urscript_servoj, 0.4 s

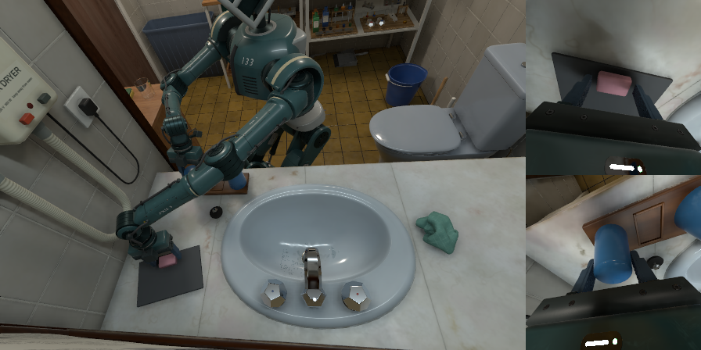R joints 73 0 -77 85 63 -88 31, 452 119 78, 18 20 -96, -75 66 -1, 59. L joints 87 20 -110 27 99 -77 81, 651 336 31, 4 14 -99, -96 29 0, 74. Torso joints 341. Base. Camera 399 752 787, -19 -55 -81, -85 50 -15
servoj([1.2754, 0.0035, -1.3451, 1.4751, 1.1039, -1.5287, 0.5457]) # right
rq_move(119) # right
servoj([1.5165, 0.3513, -1.9122, 0.4761, 1.7247, -1.3352, 1.4103]) # left
rq_move(83) # left
set_torso([0.341])
set_base([0.000, 0.000, 0.0000])

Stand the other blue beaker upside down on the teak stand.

servoj([1.2712, 0.0050, -1.3475, 1.4733, 1.0994, -1.5233, 0.5433]) # right
rq_move(126) # right
servoj([1.5082, 0.3449, -1.9097, 0.4611, 1.7242, -1.3320, 1.4030]) # left
set_base([0.000, 0.000, 0.0003])
